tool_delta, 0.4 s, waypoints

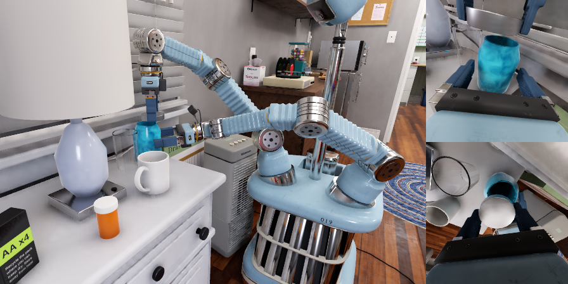R -190 200 805, 0 100 0, -14 0 99, 72. L -186 288 825, -96 11 -25, -25 0 97, 94. Camera 1014, 1 34 94, 100 -2 0

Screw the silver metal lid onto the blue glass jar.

R500500500500500500490 L500499537500500500500
